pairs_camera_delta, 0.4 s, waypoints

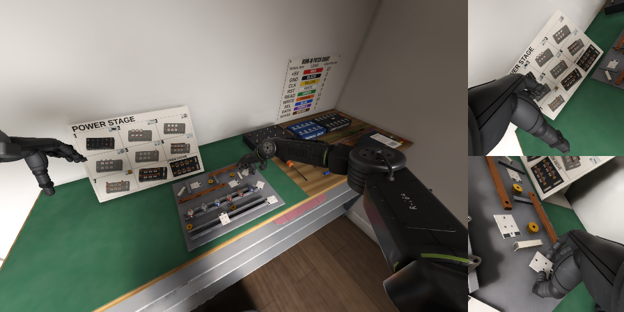R 56 74 725, -1 76 65, -88 -32 36, 15, tips 14 20 91, 14 57 92, 5 37 53, -8 34 48, -18 33 44. L -377 39 350, 0 76 65, 13 64 -75, 81, tips 13 10 103, 18 -89 104, 3 -90 105, -11 -90 102, -24 -88 86. Base. Camera 539, 0 -76 -65

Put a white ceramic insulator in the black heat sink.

R: position x=+0 y=-38 z=-33 rotation rx=+0.2 ry=+0.4 rz=+0.2 grip=-15 thumb thumb_x=+0 thumb_y=+5 thumb_z=-2 index index_x=+1 index_y=-7 index_z=-3 middle middle_x=+0 middle_y=+0 middle_z=+0 ring ring_x=+0 ring_y=+0 ring_z=+0 little little_x=+0 little_y=+1 little_z=-1 | L: position x=+0 y=+1 z=-1 rotation rx=+0.1 ry=+0.0 rz=+0.0
